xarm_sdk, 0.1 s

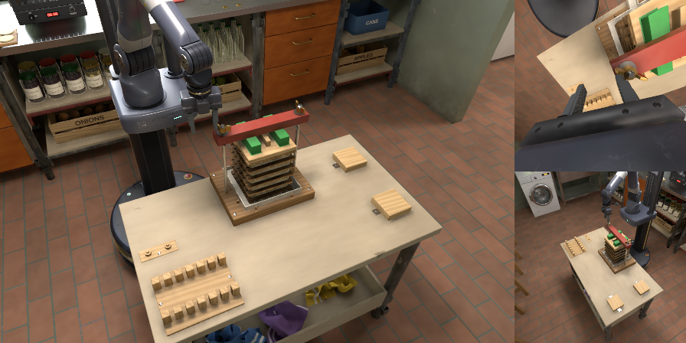R 447 108 348, 0 1 -100, 17 99 1, 56. Base. Camera 1335 -140 1055, -64 31 -70, 42 91 1
arm.set_servo_cartesian([447.3, 108.2, 348.4, 179.5, 0.1, 170.5])
arm.set_gripper_position(437)
base.move(0.0, 0.0, 0.0)

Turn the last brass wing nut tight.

arm.set_servo_cartesian([430.7, 132.0, 349.2, 180.0, 0.3, 178.5])
arm.set_gripper_position(434)
base.move(0.0, 0.1, 0.0)
